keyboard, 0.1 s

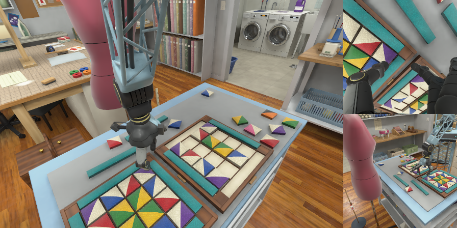R -103 479 419, 2 100 8, 17 -8 98, 59, tips 0 -42 176, 30 125 157, 0 41 178, -30 124 157. Base. Camera 563, -3 58 81, 100 5 0

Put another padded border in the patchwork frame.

> a15 w3 q4
